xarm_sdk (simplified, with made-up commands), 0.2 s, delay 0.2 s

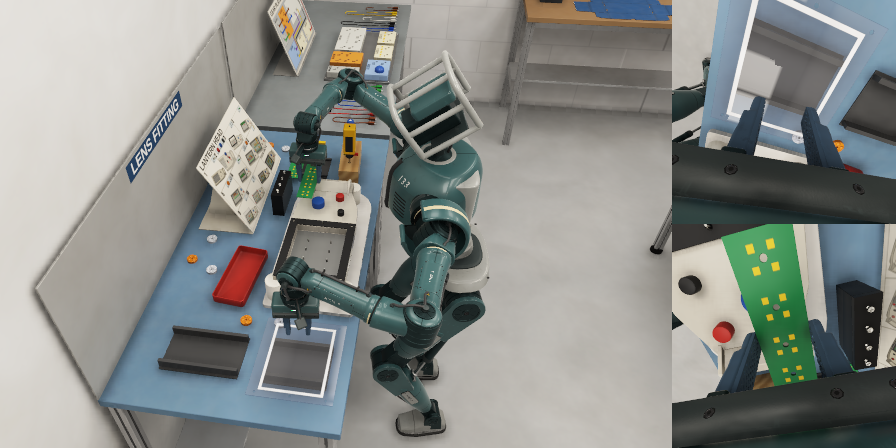R 399 -166 188, 0 -1 -100, 99 -14 1, 49. L 399 421 173, 1 -1 -100, 100 -1 1, 38. Base. Camera 265 1319 1364, 3 -73 -68, -100 -2 -2
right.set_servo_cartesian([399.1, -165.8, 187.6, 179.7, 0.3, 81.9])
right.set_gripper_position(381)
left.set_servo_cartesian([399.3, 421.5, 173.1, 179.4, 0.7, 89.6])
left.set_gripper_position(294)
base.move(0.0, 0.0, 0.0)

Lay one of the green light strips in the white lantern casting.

right.set_servo_cartesian([403.4, -68.6, 172.4, 179.6, -0.1, 81.9])
right.set_gripper_position(305)
left.set_servo_cartesian([399.3, 421.9, 173.1, 179.4, 0.7, 89.6])
